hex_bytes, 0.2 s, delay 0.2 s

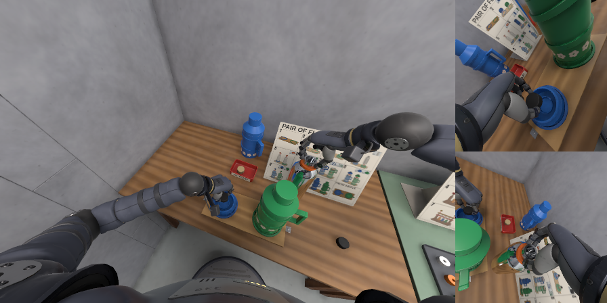R 268 390 302, 0 100 0, -50 0 86, 35, tips 13 22 124, 24 70 125, 6 73 126, -10 42 56, -22 42 51. L -16 609 276, 0 100 0, -82 0 -58, 19, tips 15 -23 124, 15 -70 125, 7 -45 63, -10 -43 56, -22 -42 51. Base. Camera 1482, 0 76 66, 100 0 0

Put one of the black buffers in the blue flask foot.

800800800800800800CA38008008008008008008008008008008008008008008008017FF829800800800F61800800800800800800800800800800800800800800800800800800
